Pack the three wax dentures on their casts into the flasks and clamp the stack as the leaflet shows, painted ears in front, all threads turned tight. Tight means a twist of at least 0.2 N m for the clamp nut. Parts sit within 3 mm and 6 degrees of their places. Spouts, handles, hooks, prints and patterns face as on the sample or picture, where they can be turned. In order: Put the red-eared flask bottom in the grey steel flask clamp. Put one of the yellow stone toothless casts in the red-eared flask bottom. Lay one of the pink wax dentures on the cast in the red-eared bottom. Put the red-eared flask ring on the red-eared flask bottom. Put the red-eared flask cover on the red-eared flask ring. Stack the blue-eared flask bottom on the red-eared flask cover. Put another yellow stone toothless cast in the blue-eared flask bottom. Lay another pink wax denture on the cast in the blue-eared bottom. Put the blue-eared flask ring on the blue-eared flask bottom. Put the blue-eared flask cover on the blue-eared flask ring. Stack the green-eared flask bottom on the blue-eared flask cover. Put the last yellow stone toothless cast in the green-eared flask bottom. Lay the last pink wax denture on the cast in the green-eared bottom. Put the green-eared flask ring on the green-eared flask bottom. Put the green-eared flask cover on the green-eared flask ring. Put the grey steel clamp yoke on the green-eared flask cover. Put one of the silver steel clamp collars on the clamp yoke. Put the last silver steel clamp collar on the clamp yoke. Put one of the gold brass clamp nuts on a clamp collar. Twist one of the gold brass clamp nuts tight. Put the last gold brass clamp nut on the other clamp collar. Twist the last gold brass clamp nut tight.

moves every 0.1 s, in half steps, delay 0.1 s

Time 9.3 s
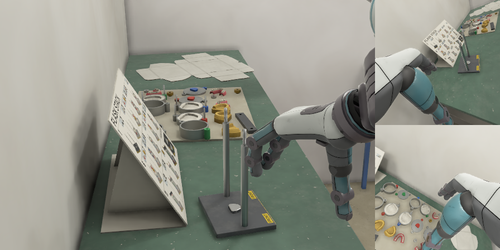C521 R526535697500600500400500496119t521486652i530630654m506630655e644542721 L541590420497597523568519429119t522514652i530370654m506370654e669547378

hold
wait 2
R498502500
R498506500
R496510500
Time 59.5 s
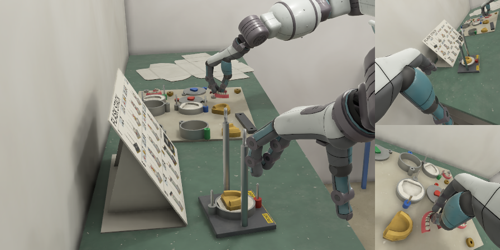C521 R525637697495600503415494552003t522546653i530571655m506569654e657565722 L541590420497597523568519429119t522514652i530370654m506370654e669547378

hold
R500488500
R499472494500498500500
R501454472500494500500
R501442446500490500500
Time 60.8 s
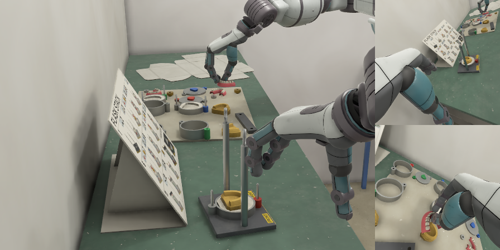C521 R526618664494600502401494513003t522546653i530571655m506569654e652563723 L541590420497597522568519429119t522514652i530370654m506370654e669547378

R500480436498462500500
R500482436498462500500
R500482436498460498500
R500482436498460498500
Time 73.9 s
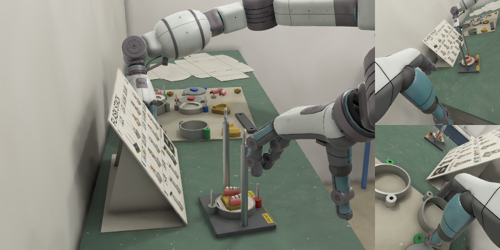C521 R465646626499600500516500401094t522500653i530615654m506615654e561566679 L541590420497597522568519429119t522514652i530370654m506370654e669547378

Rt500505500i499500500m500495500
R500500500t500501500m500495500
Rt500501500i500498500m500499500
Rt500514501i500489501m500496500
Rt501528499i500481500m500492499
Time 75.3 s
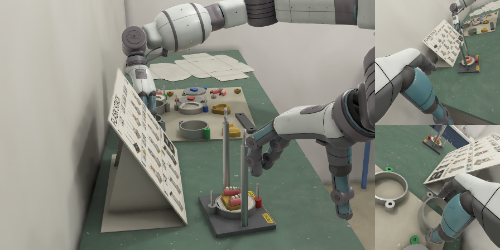C521 R465638627499600500516500401083t522507654i530611655m505610655e562563680 L541590420497597523568519429119t522514652i530370654m506370654e669547378

R500490498
hold
hold
hold
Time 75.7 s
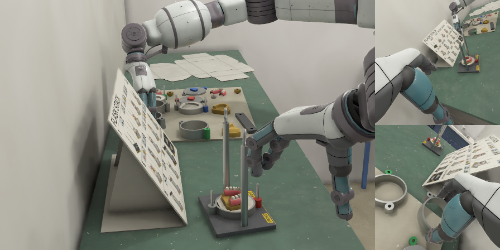C521 R465636626499600500516500401083t522507654i530611655m505610655e562561680 L541590420497597523568519429119t522514652i530370654m506370654e669547378

R500486500
R500468500
R500440500
R504418496502504500500e511464511
R516404482502510500500e522450522
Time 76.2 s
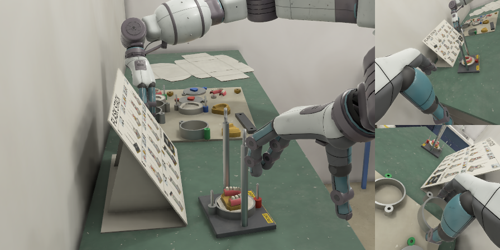C521 R465630626499600500516500401083t522507654i530611655m505610655e563559681 L541590420497597522568519429119t522514652i530370654m506370654e669547378

R533404467500516500500e533448533
R548420453498526500500
R555440446498534500500
R553460447498538500500
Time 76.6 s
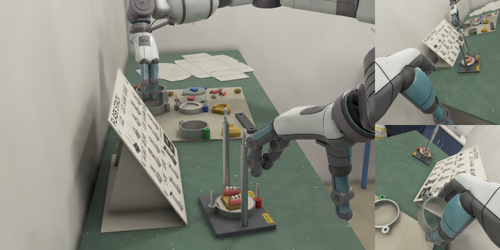C521 R471611620498600501503501400083t522507654i530611655m505610655e569549687 L541590420497597523568519429119t522514652i530370654m506370654e669546378

R549470449498538500500
R545474449498538498500e541470530
R541476450498540500500
R539476448498540500500
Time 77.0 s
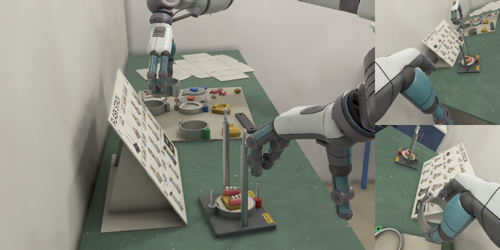C521 R482604609499600501476501403083t522507654i530611655m505610655e579543695 L541590420497597523568519429119t522514652i530370654m506370654e669546378

R541478448498538500500
R539476448498538500500
R537474448498538500500t500535496m501487499e512460499
R535474446500538500500e503454490
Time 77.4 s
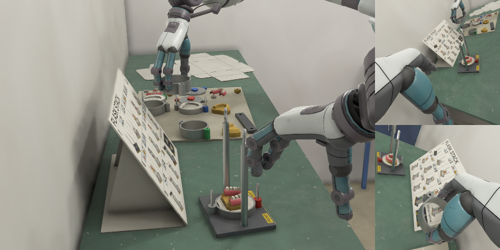C521 R490599598499600501449500414083t522507654i530611655m505610655e584537698 L541590420497597523568519429119t522514652i530370654m506370654e669546378

R535474444500538500500e499456486
R533474443500538500500e494456482
R530476441498538500500e488454475
R528474441498538500500
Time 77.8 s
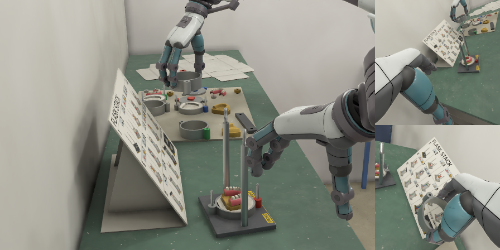C521 R497594586499600501427500432083t520507653i530610655m506610655e584527695 L541590420497597523568519429119t522514652i530370654m506370654e669547378

R526476441500538500500
R526478441500540500500
R524474439500540500500t503535496e466450445
R522476440500538500500e464448435
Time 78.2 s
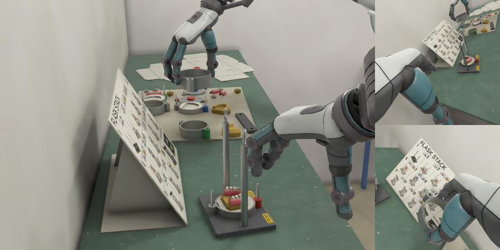C521 R503588574499600501411500455083t520507653i530610655m506610655e579518687 L541590420497597522568519429119t522514652i530370654m506370654e669546378

R520476438500538500500e463446429
R520476438500538500500e462448423
R518476436500538500500e462448415
R518478436500538500500e463450409
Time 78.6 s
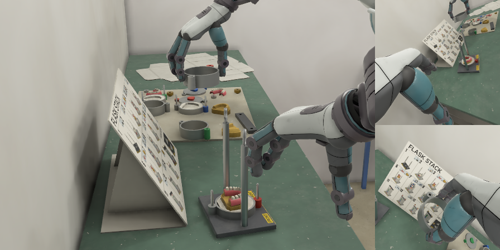C521 R507583561500600500402500482083t521507653i530611655m506610655e571507673 L541590420497597522568518429119t522514652i530370654m506370654e669547378

R518482436500538500500e467452407
R518484436502538500500e468456401
R518484434502538500500e470460396
R520488434500538500500e474464394
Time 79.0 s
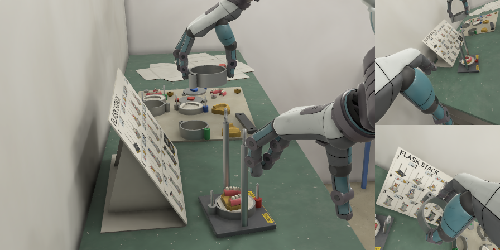C521 R511579547500600500401500511083t521507653i530611655m506610655e564497654 L541590420497597522568518429119t522514652i530370654m506370654e669547378

R520492434500538500500e478468394
R519494432502538500500e479474390
R521494426500538500500e482478383
R526494413500536500500e472502382
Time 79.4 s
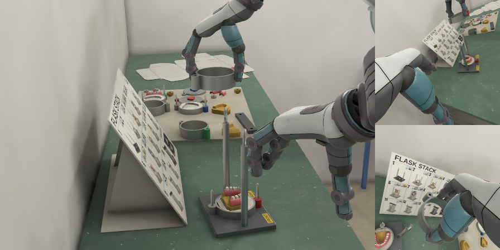C521 R515577533500600500408500538083t521507653i530611655m506610655e559490631 L541590420497597522568518429119t522514652i530370654m506370654e669547378

R529498403500534500500e464524383
R527514405500524500500
R522528419500514500500
R515554450500506500500
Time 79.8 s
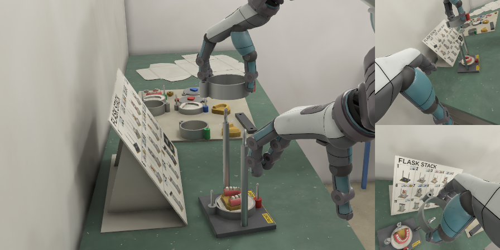C521 R521578514500600500419500559083t521507653i530611655m506610655e553493607 L541590420497597522568518429119t522514652i530370654m506370654e669546378

R508580481500502500500e480536462
R502600498e477544474
R498608502e474552478
R498612502e474554478
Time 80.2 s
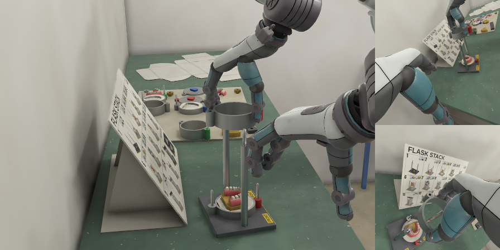C521 R523593507500600500421500562083t521507653i530610655m506610655e549500597 L542590420497597522568519429119t522514652i530370654m506370654e669547378

R500610500
R502604500
R502592500e482552476
R500566502
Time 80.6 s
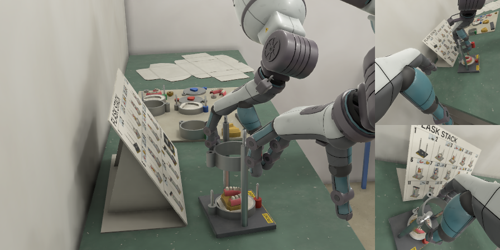C521 R523617507500600500421500561083t521507653i530610655m506610655e543513592 L541590420497597522568519429119t522514652i530370654m506370654e669546378

R500540500
R502518500
hold
hold
